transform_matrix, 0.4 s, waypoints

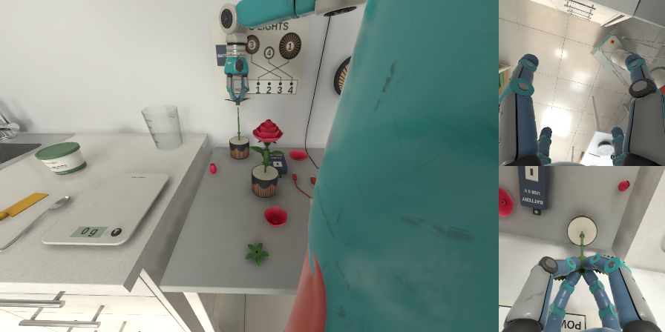R 481 -605 1089, 0 0 -100, 100 -8 0, 10, tips 0 -12 123, 12 0 123, 0 11 123, -11 0 123. L 412 214 1366, 0 0 -100, 0 -100 0, 126, tips 0 73 123, 73 0 123, 0 -73 123, -73 0 123. Base. Head -59 34. Camera 121 -76 1226, 42 -71 -57, -86 -51 0
right matrix: 0.084 0.996 0.001 0.481 0.996 -0.084 -0.003 -0.605 -0.003 0.001 -1.000 1.089; gripper: 0.010; thumb: 0.000 -0.012 0.123; index: 0.012 0.000 0.123; middle: 0.000 0.011 0.123; ring: -0.011 0.000 0.123
left matrix: 1.000 0.000 -0.002 0.412 0.000 -1.000 0.000 0.214 -0.002 0.000 -1.000 1.366; gripper: 0.126; thumb: 0.000 0.073 0.123; index: 0.073 0.000 0.123; middle: 0.000 -0.073 0.123; ring: -0.073 0.000 0.123
base: 0.000 0.000 0.000
head: -1.038 0.600

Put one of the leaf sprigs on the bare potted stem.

right matrix: 0.085 0.996 0.001 0.481 0.996 -0.085 -0.003 -0.605 -0.003 0.001 -1.000 1.042; gripper: 0.000; thumb: 0.000 -0.003 0.118; index: 0.001 -0.002 0.116; middle: 0.000 0.000 0.116; ring: 0.002 -0.002 0.116
